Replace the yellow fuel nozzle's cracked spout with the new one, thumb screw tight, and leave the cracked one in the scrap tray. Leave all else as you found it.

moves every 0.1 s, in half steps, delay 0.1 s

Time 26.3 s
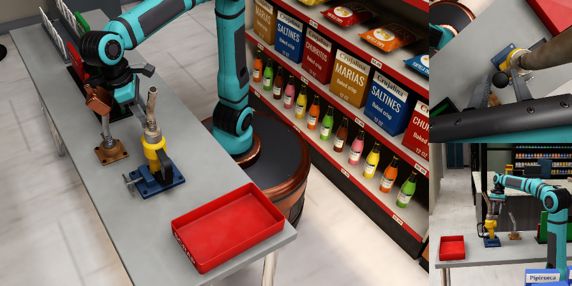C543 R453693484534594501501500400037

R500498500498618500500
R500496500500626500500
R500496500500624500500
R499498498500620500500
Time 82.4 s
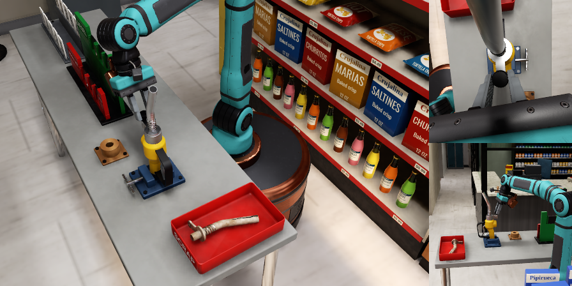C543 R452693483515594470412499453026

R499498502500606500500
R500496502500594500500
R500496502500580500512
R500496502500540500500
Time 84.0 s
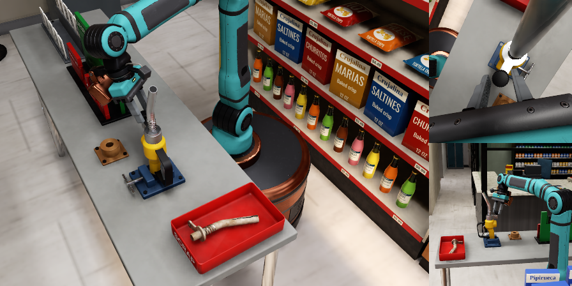C543 R452693484533594496488500401038

R502496506500474500500
R502498504500526500500
R502498502500576500500
R502498500500606500500
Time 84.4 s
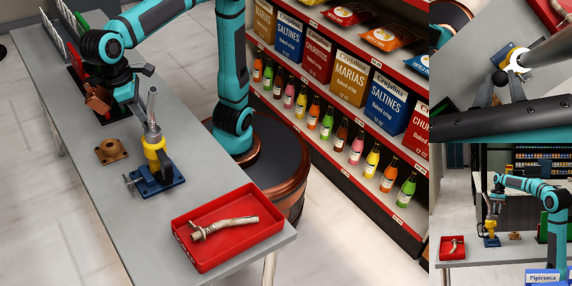C543 R452693484534594499498500400026

R500498500500624500500
R500498500500628500500
R500498500500624500500
R498498501500620500500
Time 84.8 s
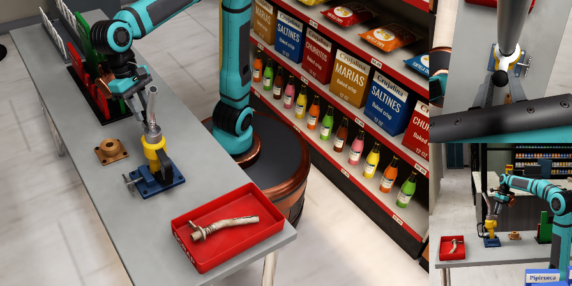C543 R452693484523594475428499431026

R499498502500614500500
R499498502498608499500
R499498502498598499500
R500498502500584500500
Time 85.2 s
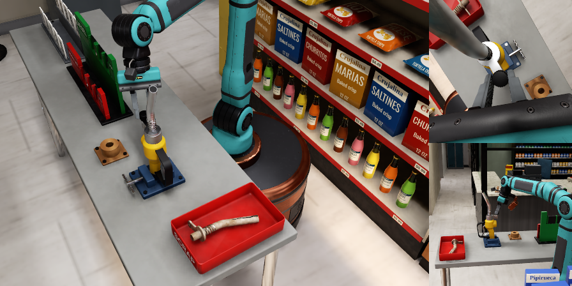C543 R452693483500594466400499498026

R500498502500566500500
R500498502498538500500
hold
hold
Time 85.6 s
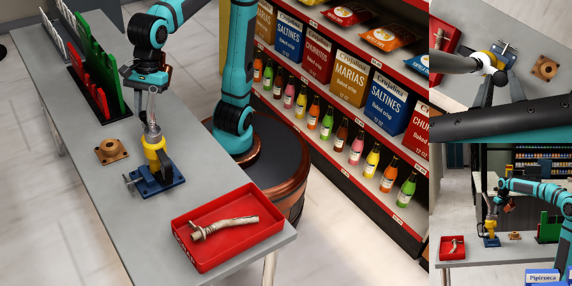C543 R452693484488594468406499535026

R501498502500500500500
hold
hold
R501498502500476500511
R501498502500450500500
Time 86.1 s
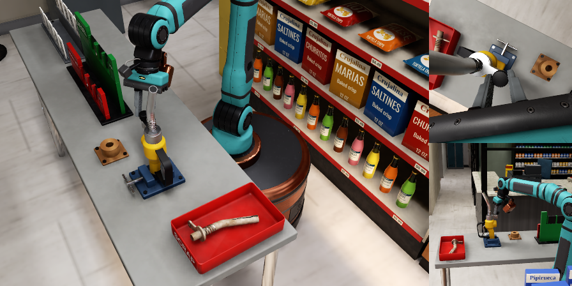C543 R452693484489594468405499531035

R503498501500424500500
R504498501500410498500
R504498502500400498500
R504498502500392500500
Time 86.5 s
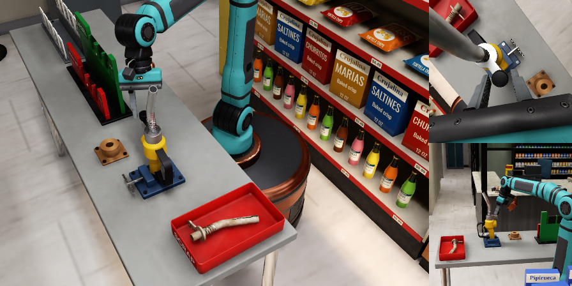C543 R452693484508594468403500476037

R505498503500386500500
R505498504498380499500
R503498502498376499500
R503498503500372500500
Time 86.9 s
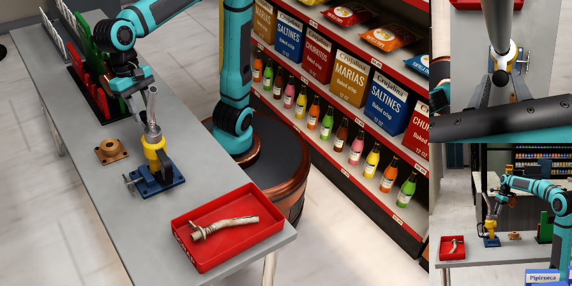C543 R452693484529594482448500415037

R502498503500380500500
R504498505500404500500
R503496506500442500480
R502496504500496500500
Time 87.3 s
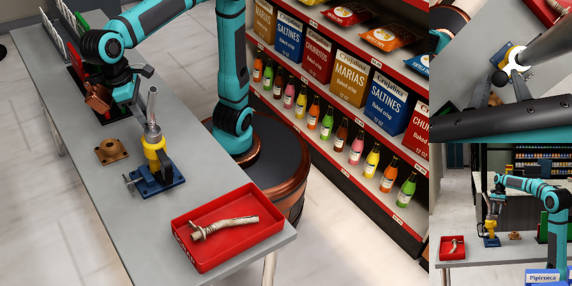C543 R452693484534594503510500400029

R502498502500546500500
R502498500500590500500
R500498500500614500500
R500498500500626500500
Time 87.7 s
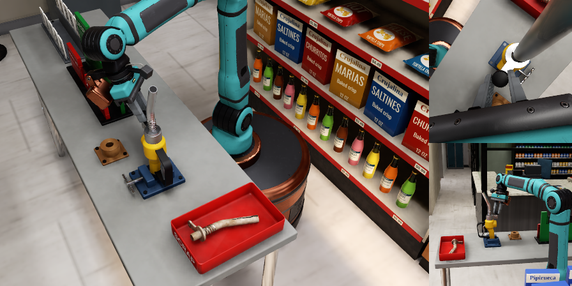C543 R452693484531594488464500407026

R500498500500626500500
R498498501500622500500
R499498501500618500500
R499498502500612500500
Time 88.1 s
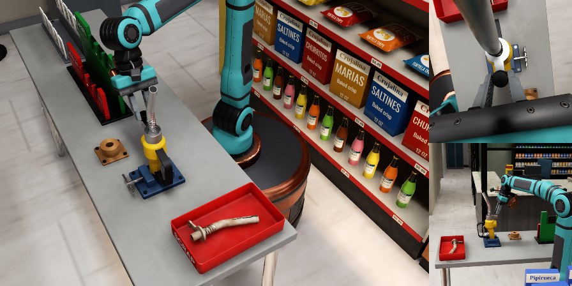C543 R452694483512594469408500462026

R499498502500606500500
R500498502500592500500
R500498502498578500511
R500498502498540500500
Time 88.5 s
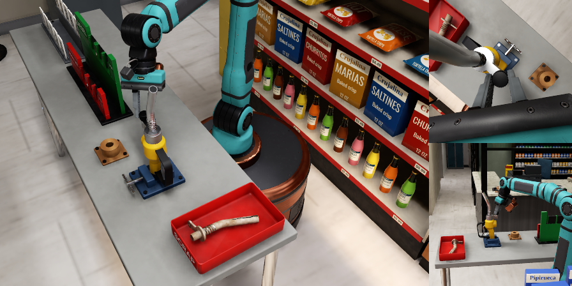C543 R452694483492594467403499523028

R500498502500490500500
R502496501500444500500
R504496501500416500500
R505498503500402500500
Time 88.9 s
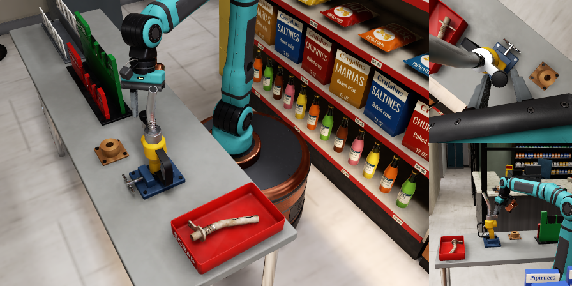C543 R451693483500594466400499500037

R506498502500394500500
R504496503500388500500
R504498501500380500500
R502498504500376500500
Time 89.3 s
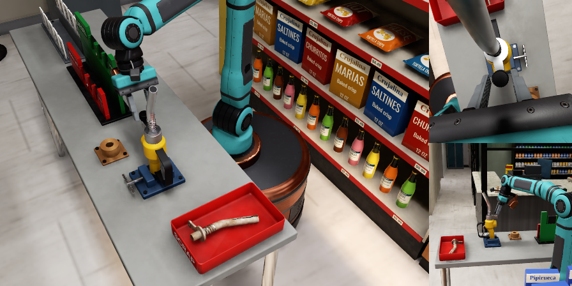C543 R452693484522594475426500433037

R504498504500374500500
R504496505499376498500
R504496505499394498500
R503498503500422498479
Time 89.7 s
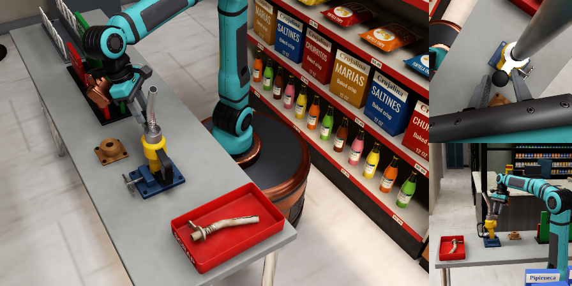C543 R452693484534594498496499400037

R502498504500474500500
R502498502500526500500
R502498502500576502500
R500498500500606500500
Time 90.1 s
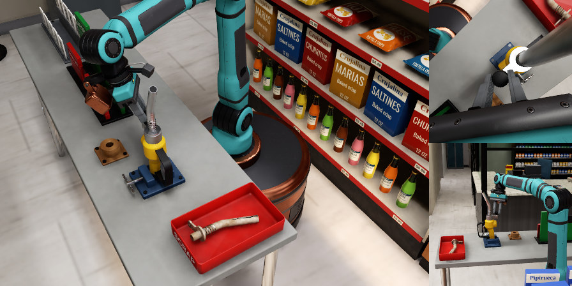C543 R452693484534594496490499400026

R500498500500624500500
R500498500500626500500
R500498500502624499500
R498498501502620499500
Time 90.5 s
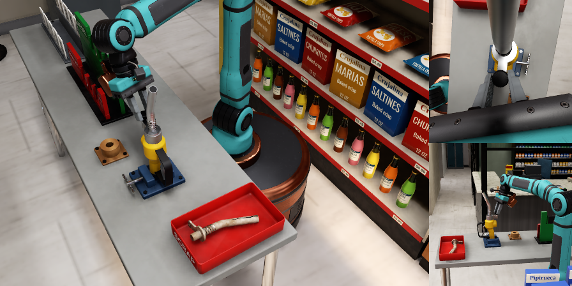C543 R452693484520594473421499438026

R499498502500614500500
R499498502500608500500
R499498502500598500500
R500498502500584500500
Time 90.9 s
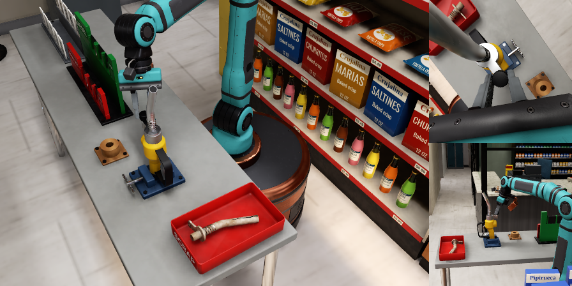C543 R452693483497594466400499505026

R500498502500566498500
R500498502500538500500
hold
hold
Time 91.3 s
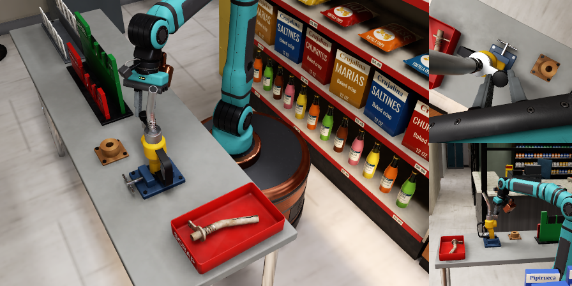C543 R451693483488594469406499535026

hold
R501498502500476500511
R501498502500452500500
R503498501500424500500
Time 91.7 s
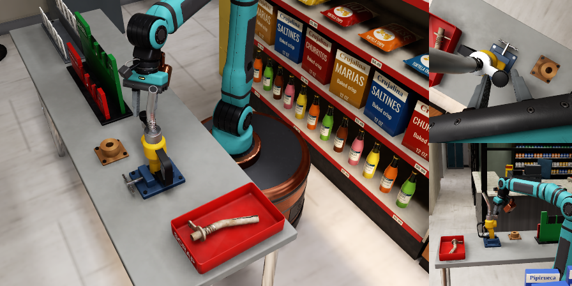C543 R451693483492594467402499521037

R504498501500410500500
R504498502500398500500
R504496502500392500500
R505498503500386500500
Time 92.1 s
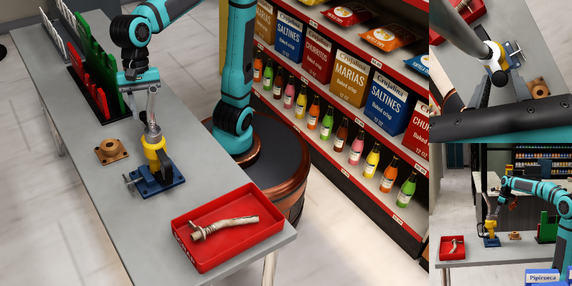C543 R452693484513594470409500459037

R503498503498380499500
R505498503498376499500
R504498504500374500500
R503498505500382500500
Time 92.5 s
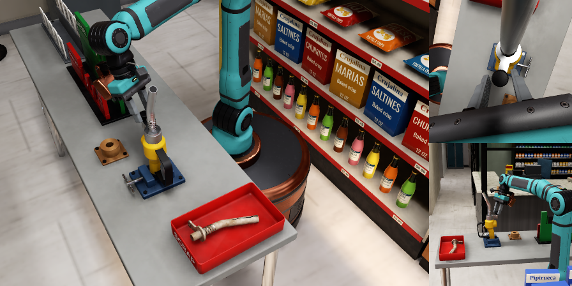C543 R452694484532594488467499406037

R501498504500402500500
R503498504500440498480
R502496504500494500500
R502498502500546500500
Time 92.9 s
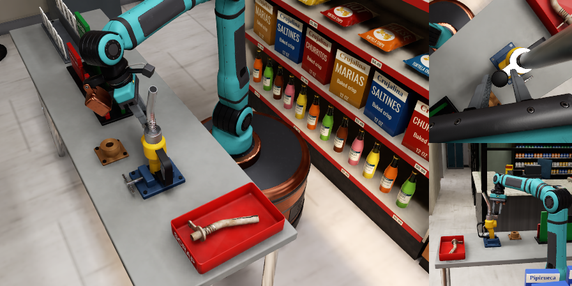C543 R452694484534594503509500400026

R502498500500590500500
R500498500500616500500
R500498500500626500500
R500498500500626500500
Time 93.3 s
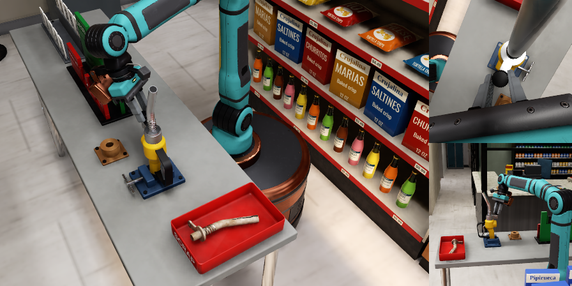C543 R452694484528594481445499416026

R500498500500622500500
R499498501500618500500
R499498502500612500500
R499496502500606500500
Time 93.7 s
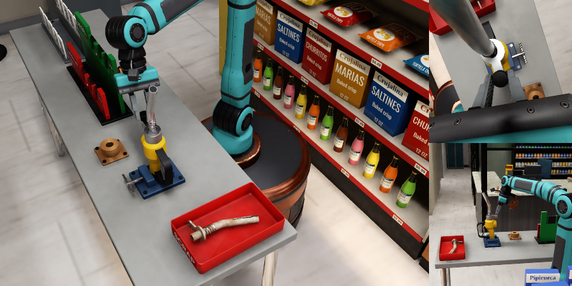C543 R452694483507594467402499479026

R500496502500594500500
R500496502500578500511
R500496502500538500500
R502496501500490500500
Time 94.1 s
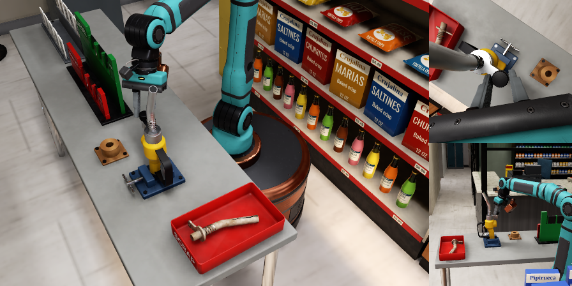C543 R451694483490594468404499529037

R502498501500444500500
R504498501500416500500
R504498501500402500500
R504498502498394500500
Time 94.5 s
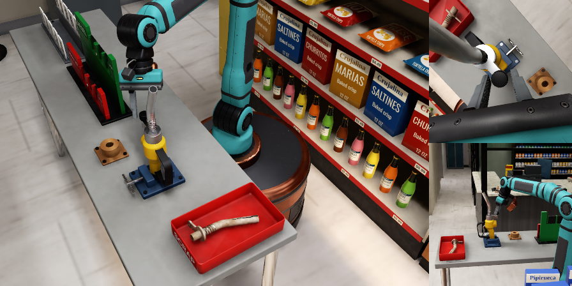C543 R452694483505594467402500483037

R504496503498388500500
R505498504500382500500
R505496503500378500500
R504498504500374500500
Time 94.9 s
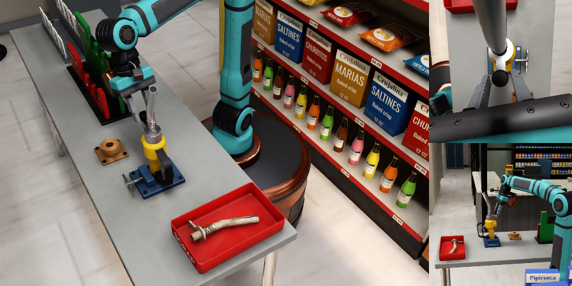C543 R452694484527594480441499419037

R502498503500376500500
R502498505500394500500
R503496503500422498480
R502496504500474498500
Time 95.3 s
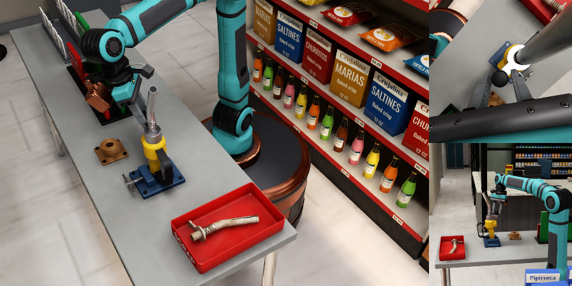C543 R452694484534594502507499400037

R502498502500526500500
R502500502500574500500
R500500500500606500500
R500500500500624500500
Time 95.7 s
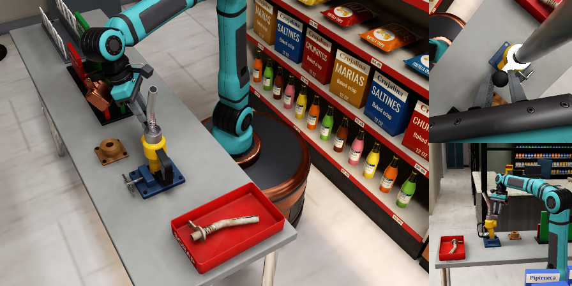C543 R452693484532594490472499404026

R500500500500628500500
R498500501500624500500
R498500501500620500500
R499500502500614500500
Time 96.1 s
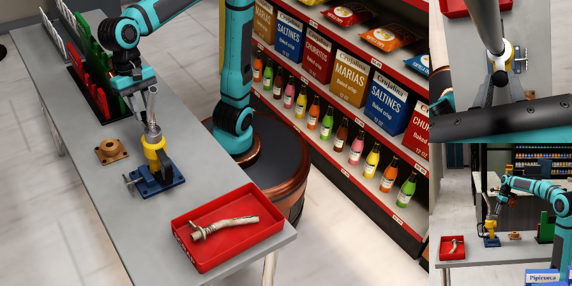C543 R452693483515594469411499455026

R499500502501608498500
R499498502501598498500
R500498502500584500500
R500498502500566500500
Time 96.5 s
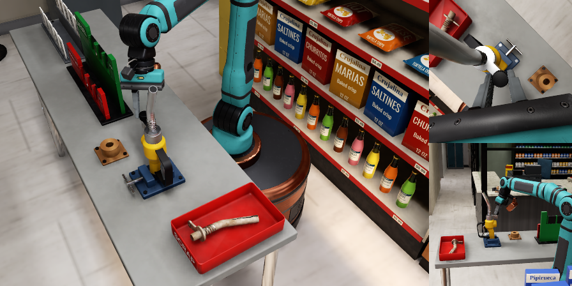C543 R452693483493594467402499519026

R500498502500538500500
hold
hold
hold
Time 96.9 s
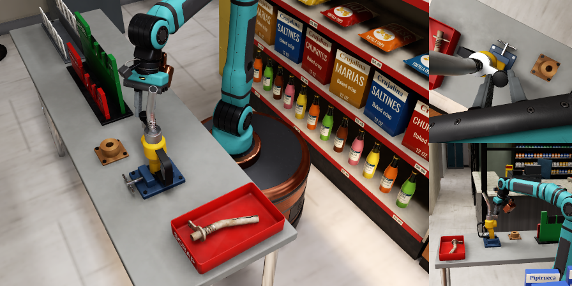C543 R451693483488594468406499535026

R501498502500476500511
R501498502500452500500
R503498501500426500500
R503498503500410500500
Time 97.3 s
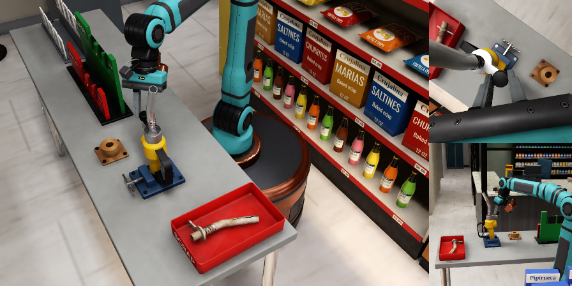C543 R452693483496594466400499509026

R502500504500396500500
R502500502500390500500
R504498501500384500500
R504498502500380500500
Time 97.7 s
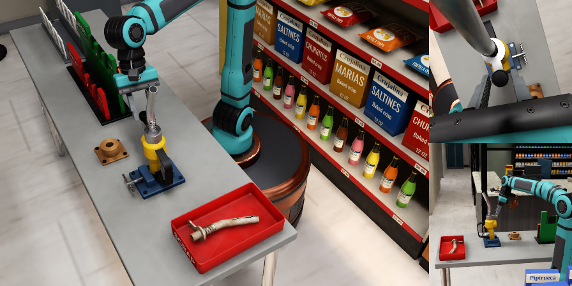C543 R452694484519594472419500442037

R504496505500376500500
R504496504500374500500
R503498505499382498500
R504498505499404498500
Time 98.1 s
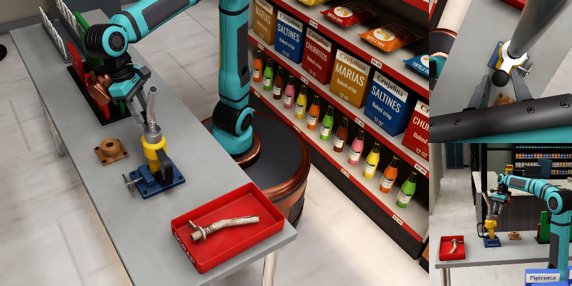C543 R452694484533594495486500401037

R503498504500442498480
R502496504500494500500
R502498502500546500500
R500498500500590500500
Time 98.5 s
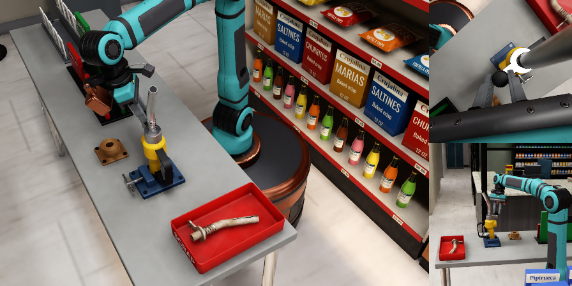C543 R452694484534594499499499400026

R500498500500616500500
R500498500500626500500
R500498500500626500500
R498498501500622500500
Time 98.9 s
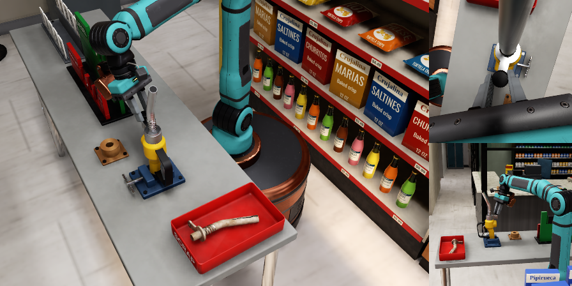C543 R452694484524594476429499429026

R499498501500618500500
R499498502500612500500
R499498502500606500500
R500498502500594500500
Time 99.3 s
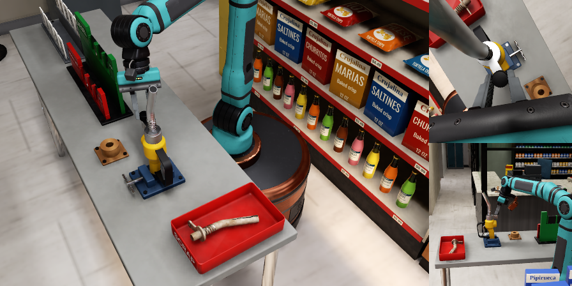C543 R452694483501594466400499496026

R500498502500580500512
R500498502500540500500
R502498501500490500500
R503496503500444500500
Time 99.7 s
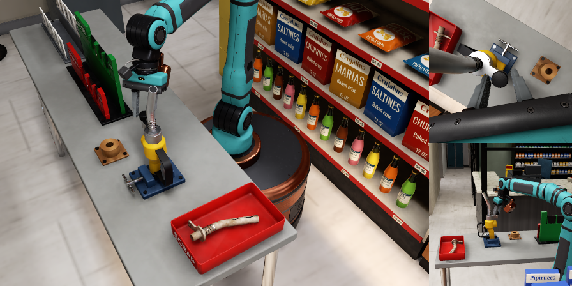C543 R451694483491594468403499525038

R505496503500416500500
R504498501500402500500
R504498500500394500500
R504496503500388500500
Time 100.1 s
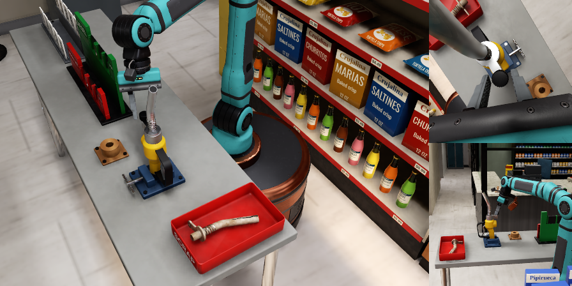C543 R452694484511594469406499466038

R505498504500382500500
R504498505498376499500
R503498503499374499500
R502498503500376500500
